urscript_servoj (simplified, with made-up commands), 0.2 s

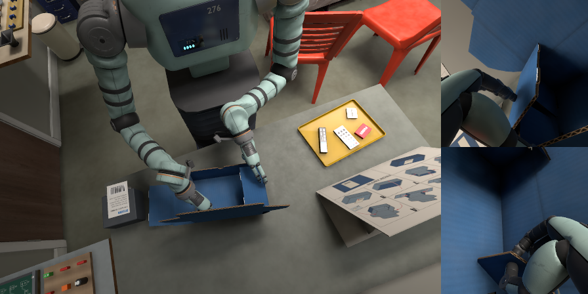R joints 13 22 -24 104 40 -76 9, 449 -154 44, 17 -17 -97, 76 65 1, 0, tips 13 29 89, 17 41 90, 5 39 50. L joints 8 8 -51 111 -16 -97 93, 384 49 88, 39 8 -92, -89 -19 -40, 80, tips 12 11 103, 14 -75 107, 3 -90 105. Torso joints 329. Base. Camera 556 -33 803, -38 -1 -93, 25 96 -11
right: servoj([0.2333, 0.3777, -0.4170, 1.8190, 0.6929, -1.3240, 0.1607])
right: rq_move(255)
right: set_thumb([0.013, 0.029, 0.089])
right: set_index([0.017, 0.041, 0.090])
right: set_middle([0.005, 0.039, 0.050])
left: servoj([0.1348, 0.1361, -0.8933, 1.9431, -0.2850, -1.7006, 1.6244])
left: rq_move(1)
left: set_thumb([0.012, 0.011, 0.103])
left: set_index([0.014, -0.075, 0.107])
left: set_middle([0.003, -0.090, 0.105])
set_torso([0.329])
set_base([0.000, 0.000, 0.0000])

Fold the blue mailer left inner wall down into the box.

right: servoj([0.2281, 0.3763, -0.4280, 1.7754, 0.6777, -1.2707, 0.1355])
right: set_thumb([0.017, 0.049, 0.079])
right: set_index([0.020, 0.026, 0.079])
right: set_middle([0.005, 0.038, 0.052])
left: servoj([0.1809, 0.1998, -0.8971, 1.9576, -0.1856, -1.6093, 1.5408])
left: rq_move(0)
left: set_thumb([0.013, 0.010, 0.103])
left: set_index([0.018, -0.077, 0.107])
set_torso([0.328])
set_base([0.000, 0.000, 0.0001])
